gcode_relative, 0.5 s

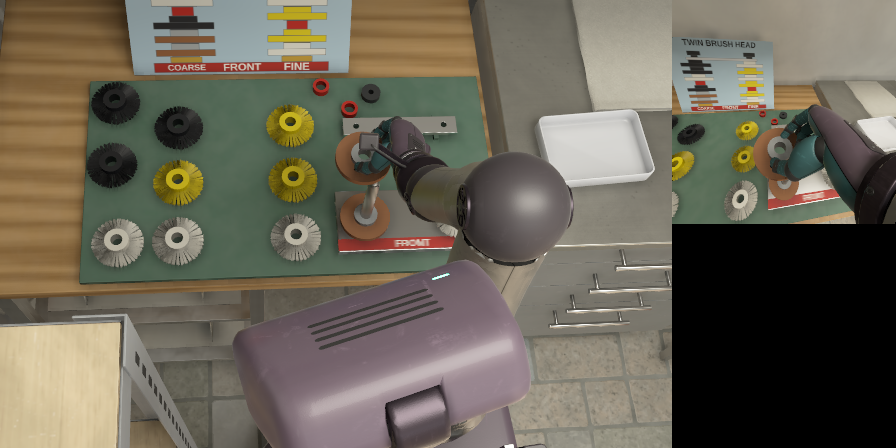R 450 20 259, 25 44 -86, 87 -49 0, 22, tips 15 21 124, 16 70 125, 7 45 63, -10 43 56, -22 42 51. Base. Camera -134 249 1411, 37 -13 -92, -15 -99 8

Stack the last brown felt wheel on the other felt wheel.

G91 G1 X-10.9 Y-10.9 Z-9.9 A0.1 B0.0 C-0.8 S7.5
M100 (thumb) 0.5 -9.1 2.8
M100 (index) -1.8 9.2 3.4
